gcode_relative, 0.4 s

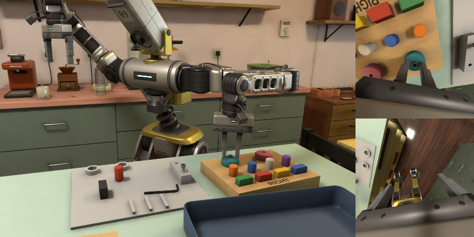R 358 -186 323, 0 0 -100, 0 -100 0, 110. L 235 438 73, 0 0 -100, 44 -90 0, 27. Base. Camera 1003 766 408, -80 -54 -27, -56 83 1

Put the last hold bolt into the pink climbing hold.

T2 G91 G1 X1.7 Y-1.3 Z16.2 A0.0 B0.0 C22.1 S27.2
